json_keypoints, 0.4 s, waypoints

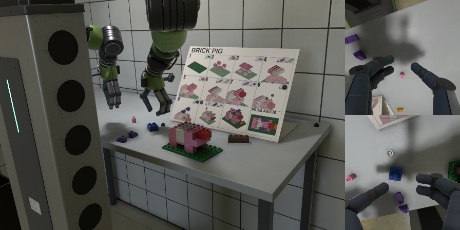R 313 61 805, 0 0 -100, -19 -98 0, 45, tips 0 -32 129, 12 30 130, -12 30 130. L 257 222 836, 0 0 -100, 37 93 0, 32, tips 0 25 146, 12 -24 147, -12 -24 147. Base. Camera -455 -657 1138, 73 61 -31, 63 -78 -6
{"right": {"points": [312.8, 60.8, 925.0, 319.0, 92.8, 805.0, 306.5, 28.8, 805.0], "thumb": [0.0, -31.8, 129.1], "index": [11.5, 30.4, 130.5], "middle": [-11.5, 30.5, 130.4]}, "left": {"points": [256.8, 221.6, 956.0, 266.3, 246.2, 836.1, 247.2, 198.2, 835.9], "thumb": [0.0, 24.7, 145.7], "index": [11.5, -24.0, 146.6], "middle": [-11.5, -23.9, 146.8]}, "base": [0.0, 0.0, 0.000]}

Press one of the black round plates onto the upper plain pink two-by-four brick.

{"right": {"points": [313.8, 60.7, 924.7, 319.9, 92.6, 804.7, 307.4, 28.5, 804.8], "thumb": [0.0, -32.0, 129.1], "index": [11.5, 30.5, 130.4], "middle": [-11.5, 30.5, 130.3]}, "left": {"points": [257.9, 221.5, 955.7, 267.2, 245.9, 835.8, 248.2, 197.9, 835.7], "thumb": [0.0, 25.0, 145.8], "index": [11.5, -24.3, 147.4], "middle": [-11.5, -23.6, 147.0]}, "base": [51.7, -56.3, 0.197]}
